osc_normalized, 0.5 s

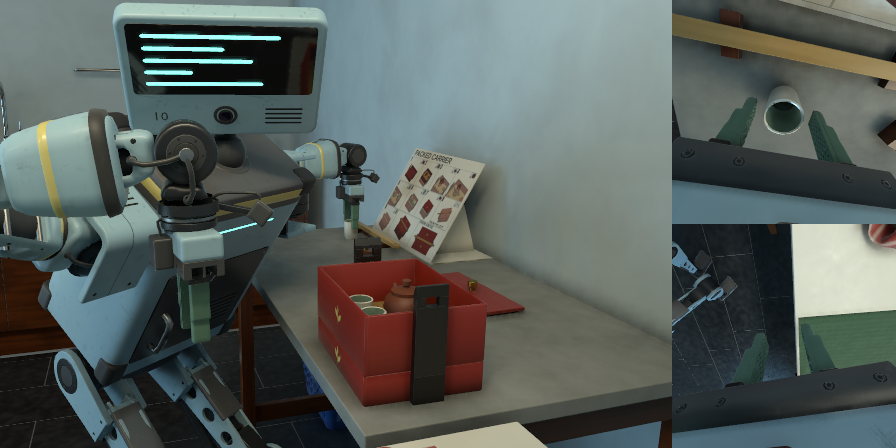R 411 -337 192, 1 0 -100, 88 -48 1, 41. L -85 774 52, 0 0 -100, 78 -62 0, 63. Base. Camera 955 -837 479, -55 81 -22, 83 56 1

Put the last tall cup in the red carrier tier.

[0.000, 0.000, 0.000, 0.000, 0.000, 0.000, 0.26, -0.001, 0.000, -0.002, 0.000, 0.000, 0.000, 0.02, 0.000, 0.000, 0.000]
